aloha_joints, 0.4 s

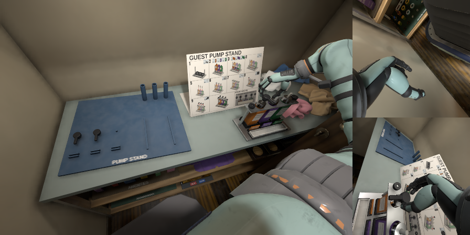R joints -22 68 52 90 137 -114 -16, 275 -601 1028, -2 -2 -100, 82 58 -3, 33, tips 12 16 105, 21 61 106, 5 61 106. L joints -37 9 -4 87 9 -43 3, 24 325 527, -48 23 -85, -86 5 50, 39, tips 13 -4 104, 12 -75 105, 6 -36 62. Torso joints 268. Base. Head -31 46. Camera 108 -44 1390, 52 -36 -77, -52 -85 5
[-0.647, 0.150, -0.078, 1.512, 0.158, -0.744, 0.046, 0.48, 0.013, -0.004, 0.104, 0.012, -0.075, 0.105, 0.006, -0.036, 0.062, -0.382, 1.183, 0.915, 1.568, 2.398, -1.983, -0.275, 0.41, 0.012, 0.016, 0.105, 0.021, 0.061, 0.106, 0.005, 0.061, 0.106, 0.268, 0.000, 0.000, 0.000, -0.548, 0.803]

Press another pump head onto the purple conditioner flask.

[-0.644, 0.150, -0.078, 1.507, 0.157, -0.742, 0.046, 0.49, 0.013, -0.004, 0.104, 0.012, -0.075, 0.105, 0.006, -0.036, 0.062, -0.414, 1.268, 0.969, 1.660, 2.461, -1.970, -0.124, 0.52, 0.013, 0.012, 0.105, 0.020, 0.066, 0.106, 0.005, 0.066, 0.106, 0.269, 0.000, 0.000, 0.000, -0.547, 0.803]
